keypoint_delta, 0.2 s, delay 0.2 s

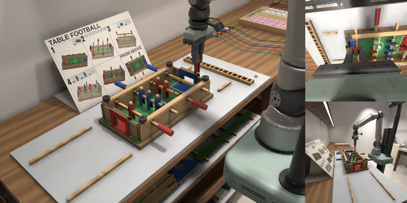R 141 520 1018, 1 100 1, -69 1 -73, 19. Base. Camera 715, -2 57 82, 100 4 0

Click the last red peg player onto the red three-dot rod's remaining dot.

R421527460486499487512499514 B500500500
